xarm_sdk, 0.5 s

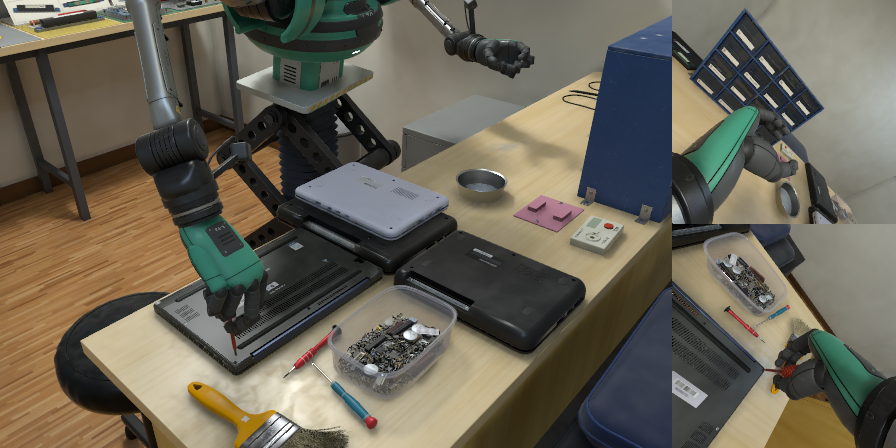R 324 -670 98, -20 -10 -97, 98 -4 -20, 10, tips 15 32 124, 24 58 125, 6 56 125, -10 44 56, -22 42 51. L 363 212 207, 36 -93 -2, -93 -36 -3, 42, tips 15 -18 124, 23 -75 126, 6 -75 125, -10 -40 66, -21 -39 60. Base. Camera 765 -1092 584, -47 72 -51, 84 54 -2
right.set_servo_cartesian([323.6, -670.4, 97.7, -168.3, 6.1, 88.8])
right.set_gripper_position(86)
right.move_thumb(15.4, 32.5, 124.0)
right.move_index(23.5, 58.2, 125.0)
right.move_middle(5.6, 56.2, 124.5)
right.move_ring(-9.9, 43.6, 55.9)
right.move_little(-21.6, 42.3, 50.5)
left.set_servo_cartesian([363.5, 211.8, 206.6, -122.5, -87.8, -126.1])
left.set_gripper_position(370)
left.move_thumb(14.5, -18.1, 124.5)
left.move_index(23.2, -74.8, 125.6)
left.move_middle(5.9, -74.9, 125.4)
left.move_ring(-10.2, -40.4, 66.1)
left.move_little(-21.4, -38.8, 59.6)
base.move(0.0, 0.0, 0.0)

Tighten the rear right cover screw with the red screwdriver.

right.set_servo_cartesian([322.9, -669.6, 96.9, -168.7, 6.5, 152.0])
right.set_gripper_position(5)
right.move_thumb(16.8, 50.2, 117.9)
right.move_index(21.8, 50.2, 122.0)
right.move_middle(5.6, 50.3, 121.8)
right.move_ring(-9.9, 43.6, 55.7)
right.move_little(-21.2, 42.4, 50.5)
left.set_servo_cartesian([363.2, 211.3, 206.7, -123.2, -87.8, -125.4])
left.set_gripper_position(372)
left.move_thumb(14.6, -18.2, 124.5)
left.move_index(23.2, -74.9, 125.5)
left.move_middle(5.9, -75.0, 125.4)
left.move_ring(-10.2, -40.5, 65.6)
left.move_little(-21.1, -38.8, 59.6)
base.move(-0.1, 0.0, 0.0)
